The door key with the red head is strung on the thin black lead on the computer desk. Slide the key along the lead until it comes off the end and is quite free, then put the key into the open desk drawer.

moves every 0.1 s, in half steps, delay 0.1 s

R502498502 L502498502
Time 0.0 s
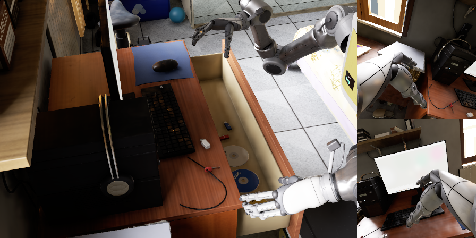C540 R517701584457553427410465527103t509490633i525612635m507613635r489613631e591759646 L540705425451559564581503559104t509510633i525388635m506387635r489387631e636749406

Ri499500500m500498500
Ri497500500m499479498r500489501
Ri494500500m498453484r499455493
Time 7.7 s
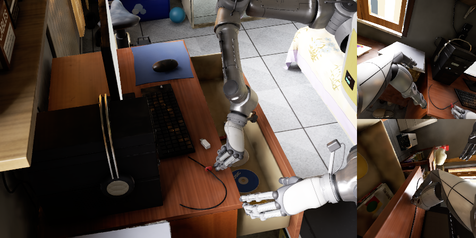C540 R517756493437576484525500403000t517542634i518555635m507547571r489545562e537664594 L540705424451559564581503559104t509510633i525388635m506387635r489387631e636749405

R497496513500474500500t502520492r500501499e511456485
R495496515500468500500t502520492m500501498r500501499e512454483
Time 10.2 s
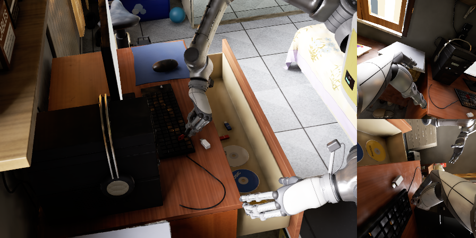C540 R495744521444576467551500414000t517542634i518555635m507548567r489546560e545642604 L540705424451559564581502559104t509510633i525388635m506387635r489387631e636749406

R552500519505504497500t502520492
R573500524507506496500t502520492
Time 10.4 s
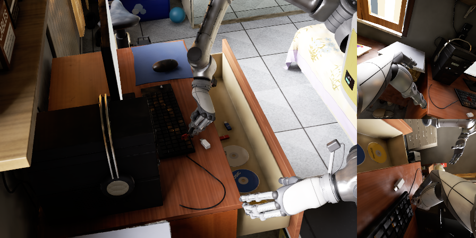C540 R499745522444577469550501413000t517542634i518555635m507548567r489546560e546641605 L540705425451559564581502559104t509510633i525388635m506387635r489387631e636749406

R591502529509508496500t502520492
R600504533511510495500t502520492
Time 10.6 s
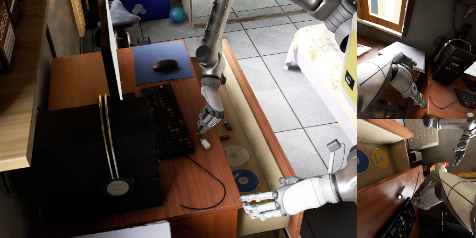C540 R507745525445579472548503412000t517542634i518555635m507548567r489546560e548638608 L540705424451559564581502559104t509510633i525388635m506387635r489387631e636749406

R604504534511510493500t502520492
R605508536511510493500t502520492
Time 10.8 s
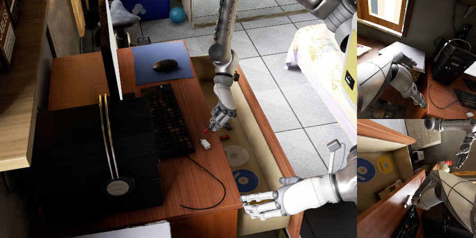C540 R518746529445580478544506411000t517542634i518555635m507548567r489546560e550635611 L540705424451559564581503559104t509510633i525388635m506387635r489387631e636749405

R598522535513510493500t502520492
R588542533516512490500t502520492
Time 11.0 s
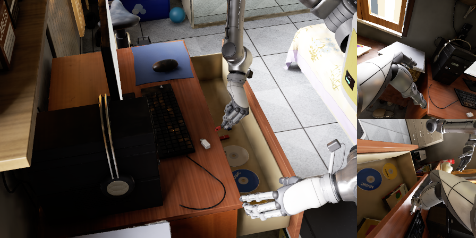C540 R529747533446582483541509409000t517542634i518555635m507548567r489546560e551634615 L540705424451559564581503559104t509510633i525388635m506387635r489387631e636749406

R556570528518514490500t502520492
R521592522518514490500t502521492
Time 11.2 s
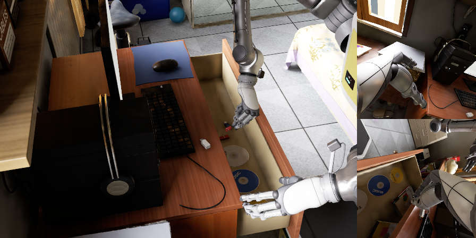C540 R537752536448585491537513408000t517542634i518555635m507548567r489546560e551636616 L540705425451559564581503559104t509510633i525388635m506387635r489387631e636749405

R497606515517514492500t502521492
R486608511515514493500t502520492
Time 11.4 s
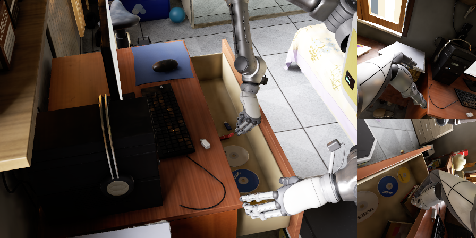C540 R538763539451587499533518407000t517542634i518555635m507548567r489546560e546642612 L540705424451559564581502559104t509510633i525388635m506387635r489387631e636749405

R479602507513512493500t501520492
R472596502513510493500t501520492
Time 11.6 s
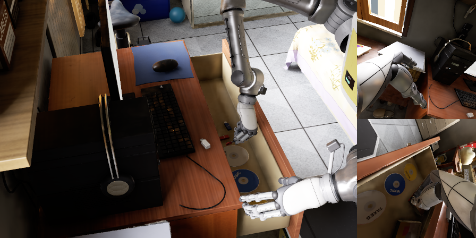C540 R536775540453588507528522407000t517542634i518555635m507548567r489546560e542651608 L540705424451560564581502559104t509510633i525388635m506387635r489387631e636749405

R467592497511510495500t501520492
R464588494509508496500t501520492
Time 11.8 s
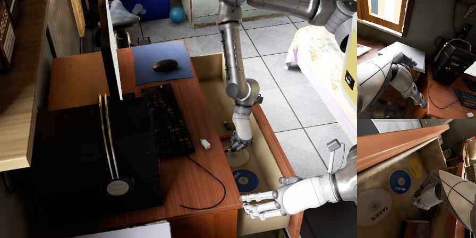C540 R533786540456589513526526407000t517542634i518555635m507548567r489546560e539658601 L540705425451560564581503559104t509510633i525388635m506387635r489387631e636749405

R466578495507506496500t501521492
R472562496506506499500t501521492
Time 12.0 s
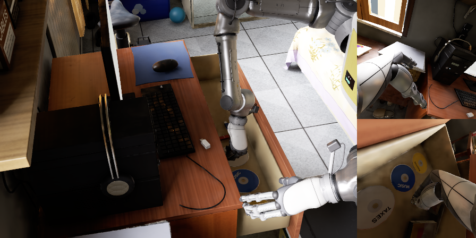C540 R529795539458589517524529407000t517542634i518555635m507548567r489546560e537664594 L540705424451560564581502559104t509510633i525388635m506387635r489387631e636749405

R481546496t501520492
R487532497t501520491
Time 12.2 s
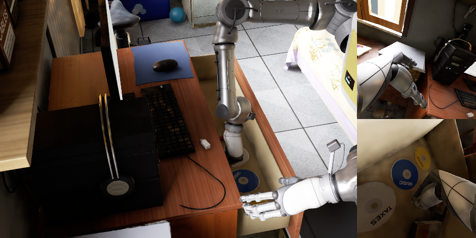C540 R526802539459589520522531407000t517542634i518555635m507548567r489546560e536669589 L540705424451560564581502559104t509510633i525388635m506387635r489387631e636749405

R492524500500500500500t501521491
R492520500502502500500t501520492
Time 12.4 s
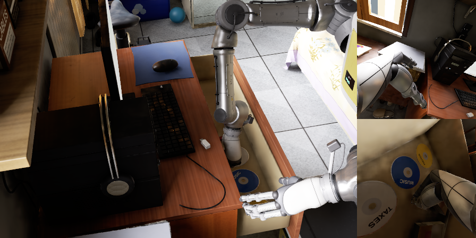C540 R525805538459589520522531407000t517542634i518555635m507548567r489546560e536673587 L540705424451559564581503559104t509510633i525388635m506387635r489387631e636749405

R496514501t501520492
Rt501520492
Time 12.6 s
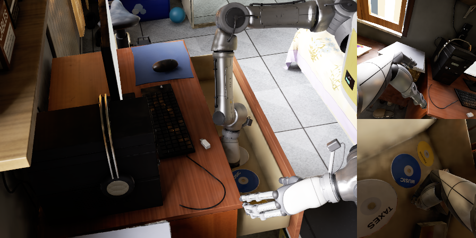C540 R524807538460589521521532407000t517542634i518555635m507548567r489546560e536674585 L540705424451559564581503559104t509510633i525388635m506387635r489387631e636749405

Rt501520492
R500498502t501520492
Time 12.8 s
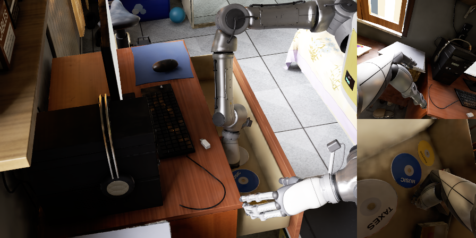C540 R524808538460589521521532407000t517542634i518555635m507548567r489546560e536675584 L540705424451559564581502559104t509510633i525388635m506387635r489387631e636749405

Rt501518493i503483492
R502500502t500507498i501493498
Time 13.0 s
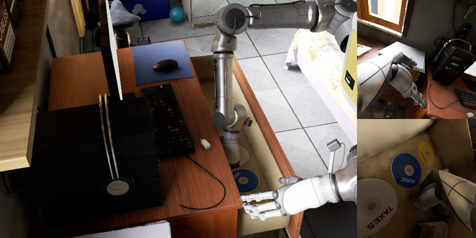C540 R524808538460589521521532407000t517542634i518555635m507548567r489546560e536675584 L540705425451559564581503559104t509510633i525388635m506387635r489387631e636749405

R502502502t500499500i499500500
R500504502
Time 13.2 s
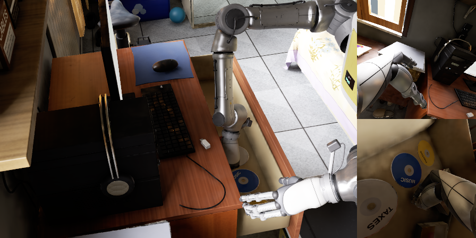C540 R524808538460589521521532407000t517542634i519556636m507548567r489546560e536675584 L540705424451559564581503559104t509510633i525388635m506387635r489387631e636749405

R500504502t500499500i500500499
R502500502i500501500
